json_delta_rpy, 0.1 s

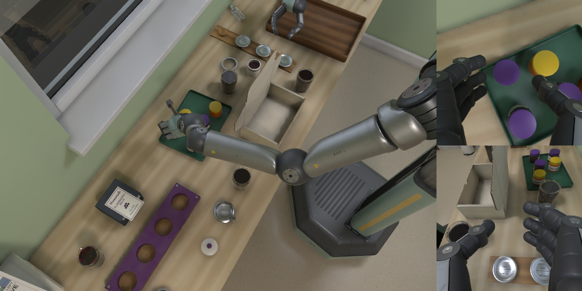R 619 -51 214, -25 83 -50, 96 28 -1, 37, tips 0 -29 145, 23 26 146, 0 26 146, -23 26 146. L 688 480 115, 58 -9 -81, -22 -97 -5, 60, tips 0 40 145, 23 -38 146, 0 -38 146, -23 -38 146. Base. Camera 144 828 1288, 28 -30 -91, -74 -68 0

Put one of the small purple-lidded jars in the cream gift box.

{"left": {"position": {"x": 1.1, "y": 0.1, "z": -1.0}, "rotation": {"roll": -0.7, "pitch": 0.2, "yaw": 0.4}}}
